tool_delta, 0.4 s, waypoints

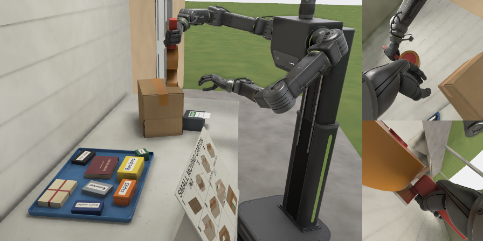R -77 232 1382, -88 18 -44, 48 43 -77, 0, tips 30 54 86, 16 27 65, 4 25 64, -7 22 63, -19 24 63. L 109 456 1472, -82 54 20, 52 84 -13, 20, tips 13 -23 104, 17 -56 105, 3 -56 105, -10 -56 102, -23 -58 92. Base. Camera 746, 1 40 92, 100 -1 0

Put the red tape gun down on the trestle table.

R497504500500501499501t498511493i501510480m499514483r499512477l501509474 L496501498500500500501t500500500i500500500m500500500 B501525491
